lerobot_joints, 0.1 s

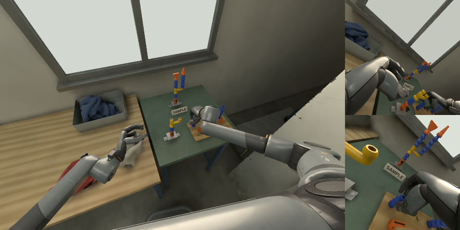R joints 24 52 -55 94 13 -43 61, 597 -234 877, 7 -2 -100, 99 8 7, 26, tips 17 26 123, 25 68 124, 6 68 124, -13 40 66. L joints -6 45 -28 108 -163 -3 -78, 488 68 995, 34 -92 -18, -94 -35 0, 33, tips 17 -22 124, 26 -72 125, 6 -72 125, -13 -40 67. Torso joints 793. Base. Head -10 51. Camera 125 -13 1542, 62 -11 -78, -17 -98 0
{"right_j1.pos": 23.6, "right_j2.pos": 51.8, "right_j3.pos": -55.4, "right_j4.pos": 94.1, "right_j5.pos": 13.0, "right_j6.pos": -43.0, "right_j7.pos": 60.9, "right_grip.pos": 27, "right_thumb_x.pos": 17.2, "right_thumb_y.pos": 25.7, "right_thumb_z.pos": 122.8, "right_index_x.pos": 25.4, "right_index_y.pos": 67.8, "right_index_z.pos": 124.3, "right_middle_x.pos": 5.6, "right_middle_y.pos": 68.0, "right_middle_z.pos": 124.0, "right_ring_x.pos": -13.1, "right_ring_y.pos": 40.2, "right_ring_z.pos": 66.3, "left_j1.pos": -6.2, "left_j2.pos": 45.1, "left_j3.pos": -28.3, "left_j4.pos": 108.1, "left_j5.pos": -162.6, "left_j6.pos": -2.7, "left_j7.pos": -78.0, "left_grip.pos": 34, "left_thumb_x.pos": 16.5, "left_thumb_y.pos": -22.3, "left_thumb_z.pos": 124.0, "left_index_x.pos": 25.8, "left_index_y.pos": -71.9, "left_index_z.pos": 124.6, "left_middle_x.pos": 5.6, "left_middle_y.pos": -71.8, "left_middle_z.pos": 124.5, "left_ring_x.pos": -13.1, "left_ring_y.pos": -40.2, "left_ring_z.pos": 66.7, "t1.pos": 792.6, "forward.pos": 0.0, "left.pos": 0.0, "turn_left.pos": 0.0, "pan.pos": -10.0, "tilt.pos": 50.9}

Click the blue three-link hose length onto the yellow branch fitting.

{"right_j1.pos": 23.3, "right_j2.pos": 51.4, "right_j3.pos": -55.4, "right_j4.pos": 93.6, "right_j5.pos": 12.5, "right_j6.pos": -42.6, "right_j7.pos": 61.1, "right_grip.pos": 28, "right_thumb_x.pos": 17.2, "right_thumb_y.pos": 23.7, "right_thumb_z.pos": 123.8, "right_index_x.pos": 25.4, "right_index_y.pos": 69.8, "right_index_z.pos": 125.3, "right_middle_x.pos": 5.6, "right_middle_y.pos": 70.0, "right_middle_z.pos": 125.0, "right_ring_x.pos": -13.1, "right_ring_y.pos": 40.2, "right_ring_z.pos": 67.3, "left_j1.pos": -6.2, "left_j2.pos": 45.1, "left_j3.pos": -28.3, "left_j4.pos": 108.1, "left_j5.pos": -162.6, "left_j6.pos": -2.7, "left_j7.pos": -78.0, "left_grip.pos": 35, "left_thumb_x.pos": 16.5, "left_thumb_y.pos": -22.0, "left_thumb_z.pos": 124.0, "left_index_x.pos": 25.3, "left_index_y.pos": -72.1, "left_index_z.pos": 124.6, "left_middle_x.pos": 5.6, "left_middle_y.pos": -71.8, "left_middle_z.pos": 124.9, "left_ring_x.pos": -13.1, "left_ring_y.pos": -40.2, "left_ring_z.pos": 66.8, "t1.pos": 792.6, "forward.pos": 0.0, "left.pos": 0.0, "turn_left.pos": 0.0, "pan.pos": -10.2, "tilt.pos": 50.9}
